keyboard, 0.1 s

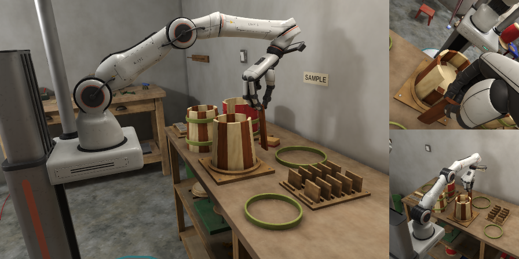R 240 257 1084, 5 100 2, -96 6 -27, 4, tips 21 54 176, 34 79 178, 9 79 178, -14 60 80, -31 60 73. Base. Camera 494, -2 30 95, 100 8 0

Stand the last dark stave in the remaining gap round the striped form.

> a7 f1 s4 x4
